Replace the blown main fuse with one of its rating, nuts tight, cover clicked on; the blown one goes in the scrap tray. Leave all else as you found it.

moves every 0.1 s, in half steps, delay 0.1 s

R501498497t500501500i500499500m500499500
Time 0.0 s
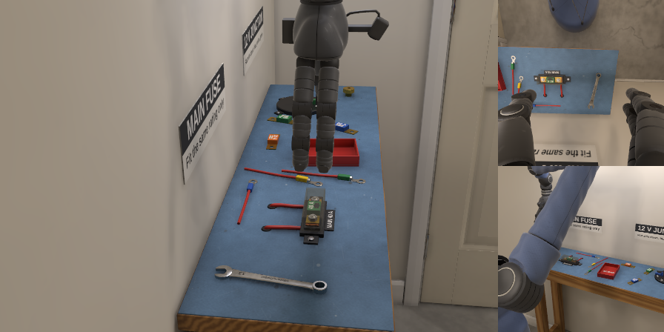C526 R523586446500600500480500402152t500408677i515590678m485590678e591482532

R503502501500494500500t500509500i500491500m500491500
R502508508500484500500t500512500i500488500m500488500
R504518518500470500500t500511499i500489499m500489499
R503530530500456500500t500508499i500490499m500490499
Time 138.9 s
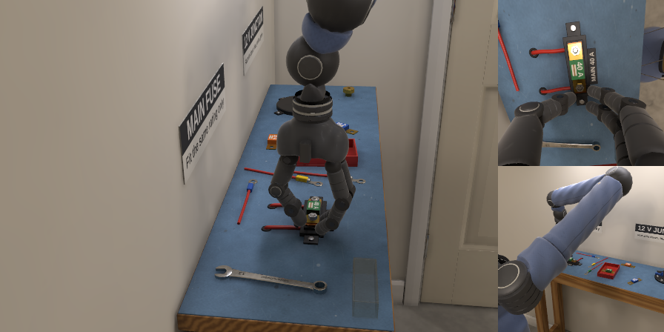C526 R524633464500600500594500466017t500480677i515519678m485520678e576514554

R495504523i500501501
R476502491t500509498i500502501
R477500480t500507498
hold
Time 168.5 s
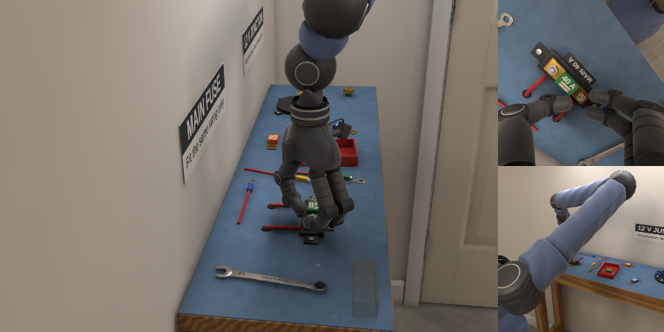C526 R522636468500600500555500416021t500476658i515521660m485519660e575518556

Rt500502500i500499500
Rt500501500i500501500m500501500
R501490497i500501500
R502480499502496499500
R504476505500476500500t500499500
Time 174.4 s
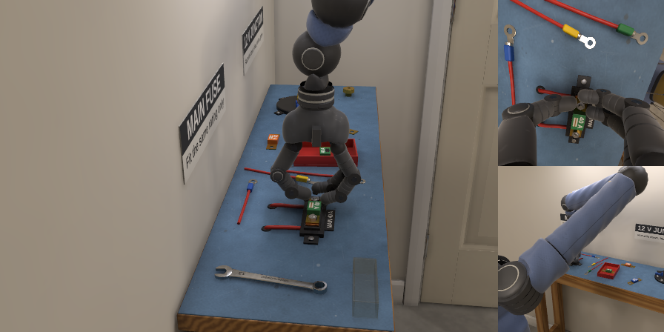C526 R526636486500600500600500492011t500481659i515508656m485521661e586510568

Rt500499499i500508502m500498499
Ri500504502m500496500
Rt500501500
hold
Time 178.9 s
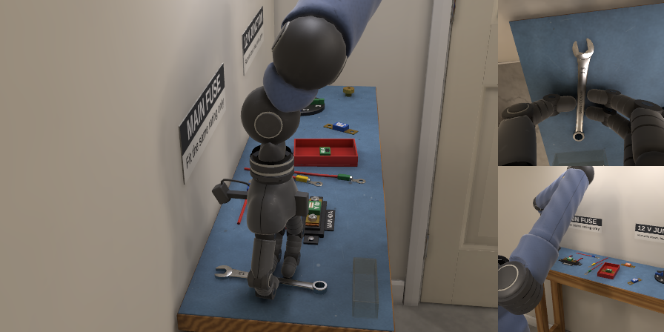C526 R506641433500600500532500595014t500482658i515518660m485518660e569507511

Ri500496500m500495500
Rt500503500i500496500m500495500
Rt500503500i500496500m500495500
Rt500499500i500496500m500501500
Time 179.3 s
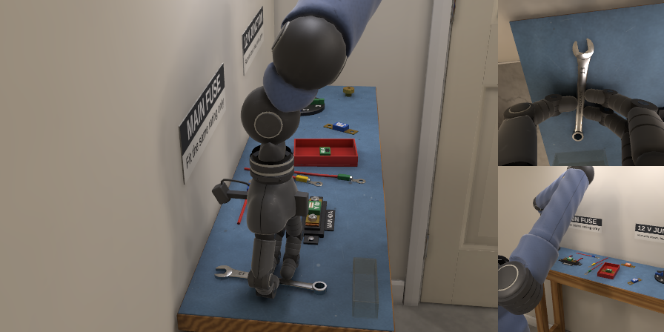C526 R506641433500600500532500595008t500483659i515514660m485514660e569507511

Rt500502498i500498499m500498499
Rt500503498i500498499m500497499
R501498497m500497499
R501494497
R501484497
R501470497500498500500i500498499
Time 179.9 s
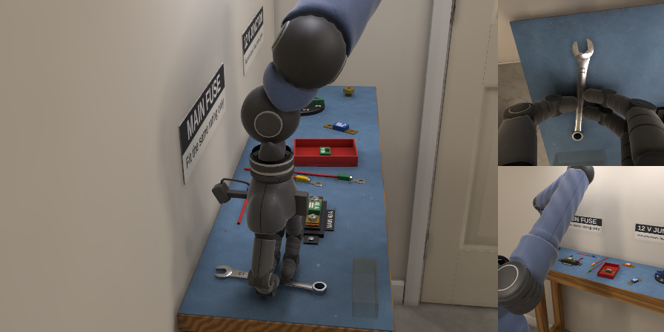C526 R506641433500600500532500595006t500484658i515513660m485513660e569507511

R508456506500494500500
R517446520501488497500
R527448540501482497500
R542462560503478495500
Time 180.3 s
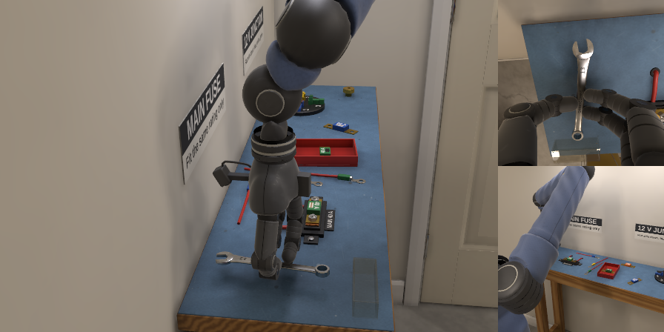C526 R507633435501600500528500596006t500484658i515513660m485512660e572501513

R552478578503478495500e534462554
R558490582503476495500
R558494582503476495500
R558498584505476494500
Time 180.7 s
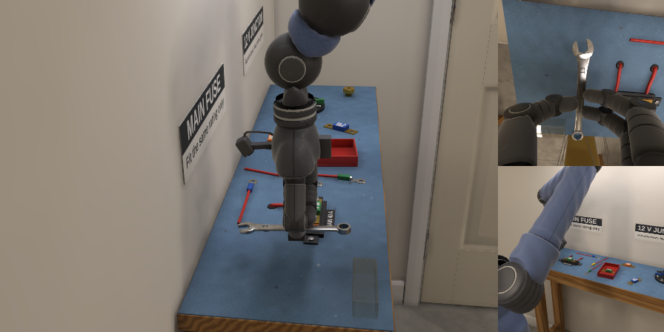C526 R517628450503600502511498599006t500484658i515513660m485512660e580492525

R558498584505476494500
R558496584505474494500
R558496582505474494500
R560498582505476496500e529500571
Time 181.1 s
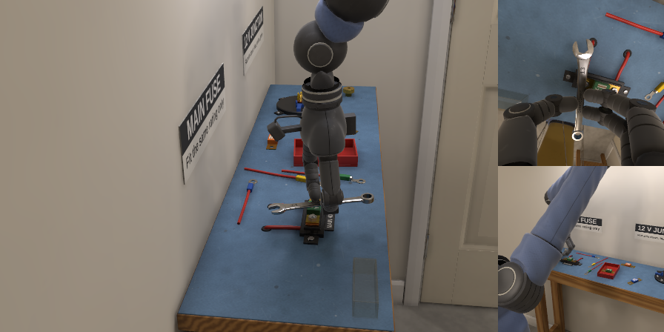C526 R530628469506600505493496600006t500484658i515513660m485512660e589487539

R556498579505478496500e525506572
R548500571503480497500e526506561
R538502553503484497500e513518555
R528506535503488497500e499528544
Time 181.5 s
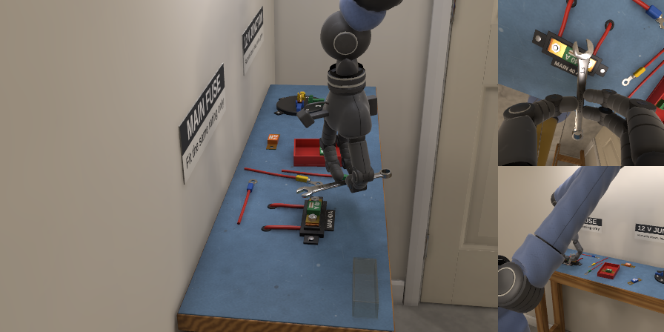C526 R542628486507599508476494597006t500484658i515513660m485512660e596486553

R516508518503492497500
R506508506
R502504499502498499500
hold
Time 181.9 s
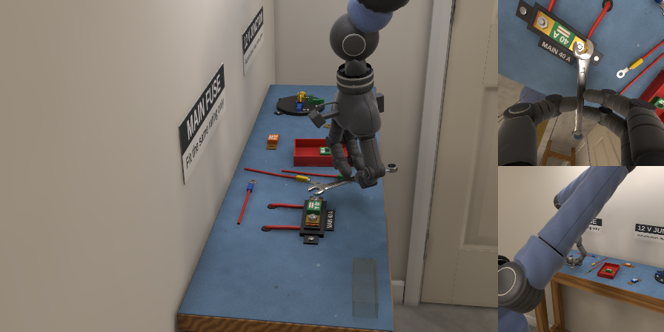C526 R545630492508599510470493595006t500484658i515513660m485512660e596489559

hold
hold
hold
hold
R507500515501482502500
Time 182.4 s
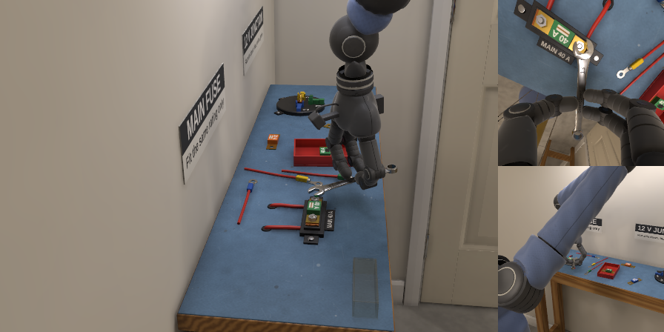C526 R545630492508599510469493595006t500484658i515513660m485512660e596489559

R510502532501466502500e510512531
R506508534500464500500e501530544
R498514526500472500500e493530530
R492510509500484500500e492516509
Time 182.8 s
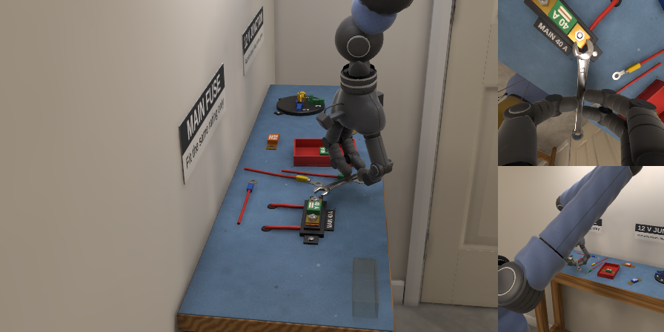C526 R546632498505599511450493586006t500484658i515513660m485512660e598492564

R494502495e492508496
R503498484503506501500
R510498480503516501500
R513498475500528500500
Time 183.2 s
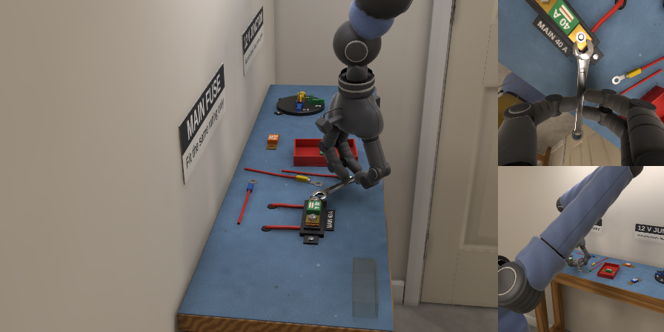C526 R546633497504599512449492585006t500484658i515513660m485512660e596493565

R514498470500536500500
R510496472500534500500
R507496475500528500500
R501498483499516498500
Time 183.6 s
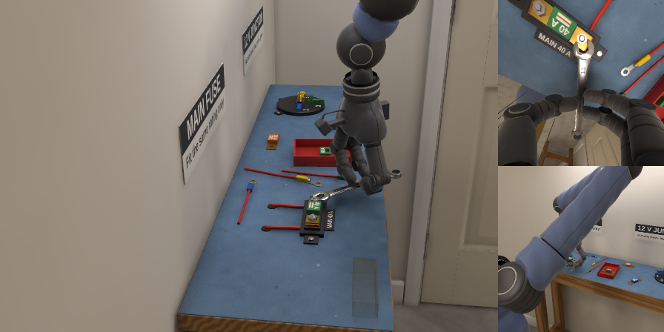C526 R548633492507599511470492595006t500484658i515513660m485512660e594495563

R495498491
R494498494
R496498493501504502500
R501496483501518502500
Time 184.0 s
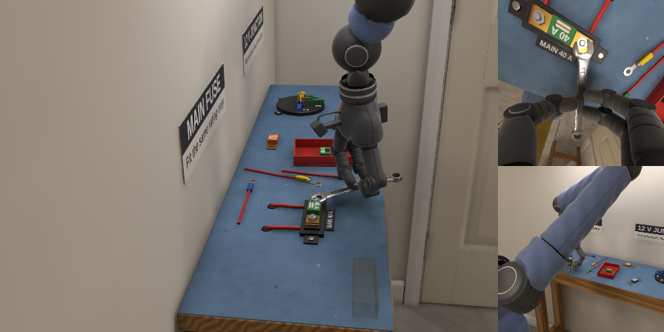C526 R547633490509599510475492597006t500484658i515513660m485512660e592496562

R504496473500534500500e488510495
R504498467500542500500
R504498465500542500500
R501498470500534500500
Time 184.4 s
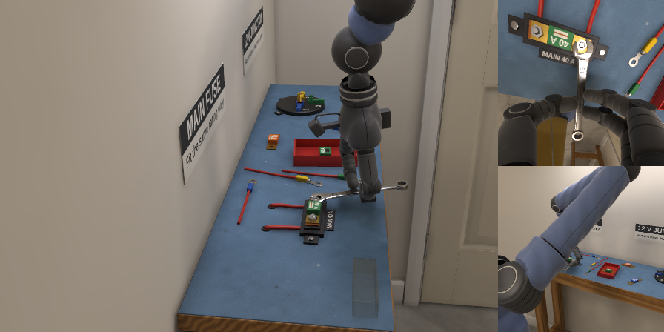C526 R547633485510599508500492600006t500484658i515513660m485513660e590498561

R502498479500526500500
R501498483500520500500
R500498487502514499500
R502496493502504499500
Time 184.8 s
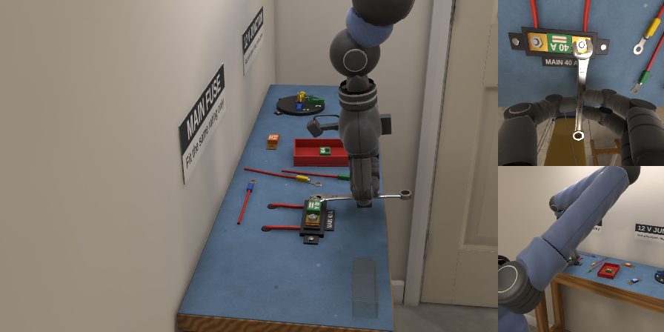C526 R547633481512599506519492598006t500484658i515513660m485513660e588501561

R501496497500496500500
R503498501500494500500i500497498m500496498
R503498501500494500500
Rt500503499i500496498
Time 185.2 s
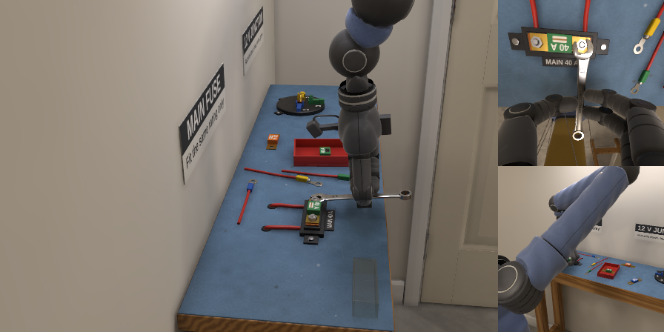C526 R547633481512599507517491598006t500484658i515513660m485513660e587501560

hold
Rt500505499i500495498m500495498
hold
Rt500506498i500494497m500494497
hold
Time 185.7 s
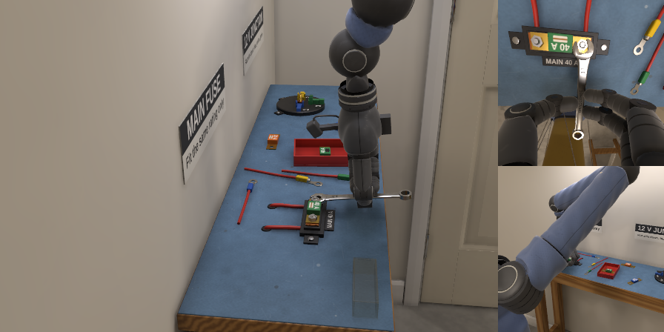C526 R547633481512599507516491598006t500485659i515513660m485513661e587500560

Rt500506497i500492496m500492496
hold
Rt500507496m500492495
R504498501501498502500
R507498502501496502500t500508495i500491495m500491494
R511496501500496500500
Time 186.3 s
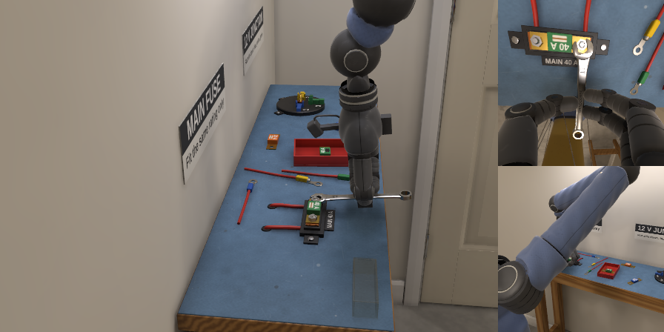C526 R547633481511599507515491598005t500485659i515513660m485513661e588500560

R513496500t500509494m500490494
R514496498
R513496502500494500500t500511494i500490494
R507496523500470500500e514486506
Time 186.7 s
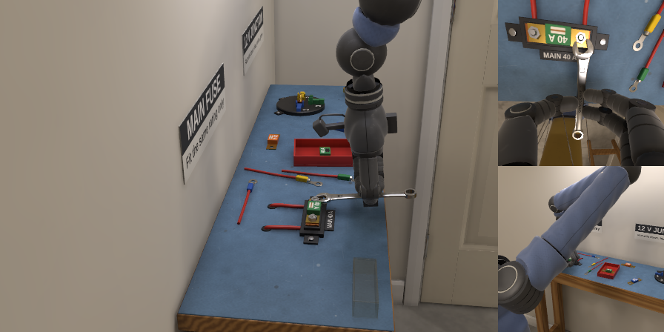C526 R550633482511599507514491599005t500485659i515513660m485512660e589500561

R502498546500446500500e524478509
R496496554500436500500t500512493m500489493
R487496552500436500500
R478496551501436502500
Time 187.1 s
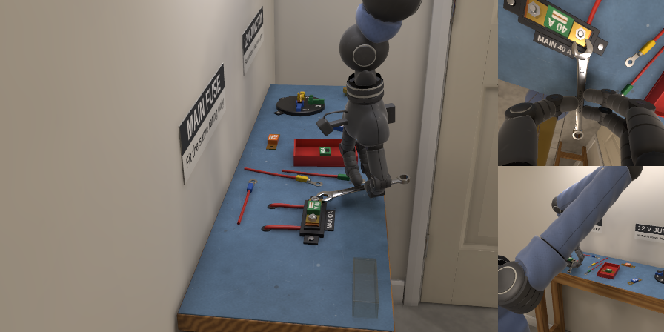C526 R549633491508599511476492597005t500485659i515513660m485512660e593496563

R476496543501440502500
R484498522501462502500
R492498501502486499500
R491498499502490499500e496496489
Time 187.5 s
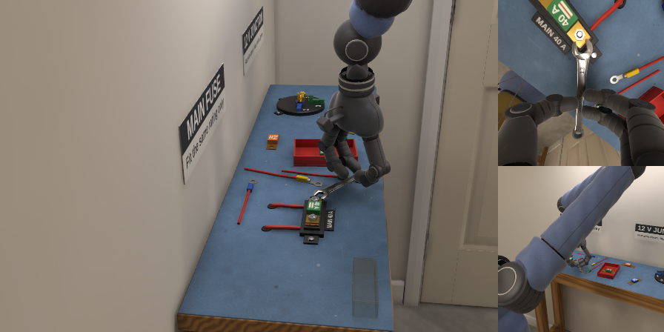C526 R545633499504599512444492582005t500485659i515513660m485512660e597494566

R487496506501484502500
R483496514501474502500
R478498517501466502500
R477498514500466500500
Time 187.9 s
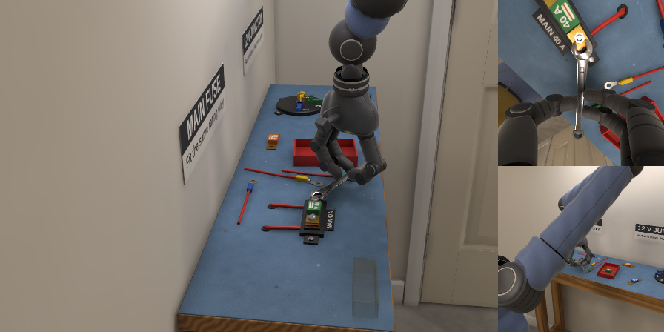C526 R542633501502599514432491573005t500485659i515513660m485512660e597493565

R482496508500472500500
R489496499501484502500
R495498491
R498498488
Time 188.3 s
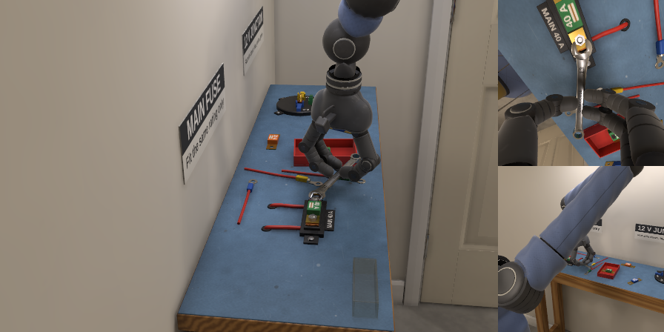C526 R538633503499599514421491560005t500485659i515513660m485512660e597492565

R500498487500504500500
R512498484500518500500
R522498478501536502500e492504494
R528498470503548501500
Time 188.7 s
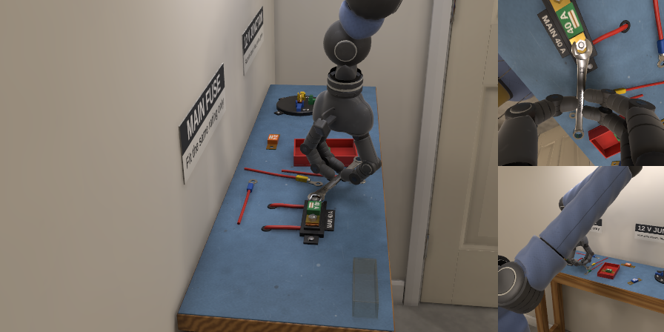C526 R539633500500599514426491567005t500485659i515513660m485513661e596493564

R529498466503554501500
R524498463503552501500t500513492i500489493m500488493
R520498464504550501500
R518500463504548501500i500488493m500486492
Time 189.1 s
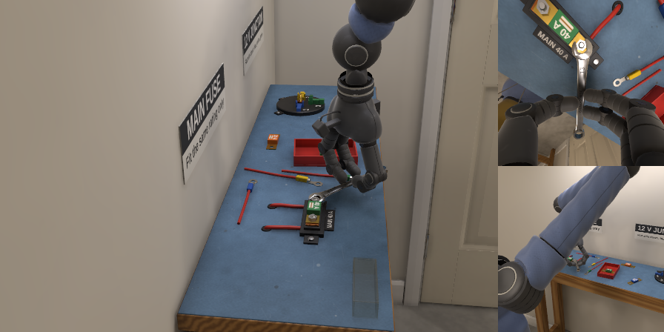C526 R545633494504599515456489589005t500485659i515513660m485513661e594494561

R513500462504546501500e479512481
R510500465503542501500t500514491i500487492m500485491e481510481
R508498466503540501500
R504498467502538499500i500486491m500484490
